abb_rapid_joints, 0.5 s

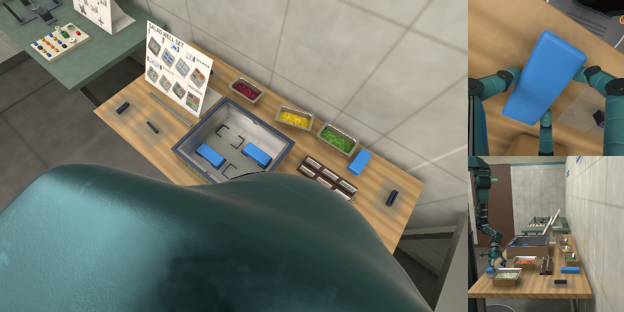R joints 56 -22 107 -32 -59 -124, 156 -203 26, 0 0 -100, 20 98 0, 74, tips 0 -45 153, 39 23 153, -40 23 153. Torso joints 808. Base. Camera 82 29 879, 35 20 -91, 49 -87 0
MoveAbsJ [56.2,-22.3,107.5,-32.1,-58.7,-124.4], vmax, fine, tool0;
g_MoveTo 74.5;
Set_thumb [0.0,-45.4,152.9];
Set_index [39.4,22.8,152.9];
Set_middle [-39.5,22.8,152.6];
Set_torso [808.0];
Set_base [0.0,0.0,0.0];

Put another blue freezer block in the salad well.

MoveAbsJ [56.2,-22.4,107.6,-32.1,-58.8,-124.4], vmax, fine, tool0;
g_MoveTo 52.0;
Set_thumb [0.0,-28.0,148.4];
Set_index [22.3,12.2,148.3];
Set_middle [-22.4,12.2,148.4];
Set_base [0.1,0.0,0.0];
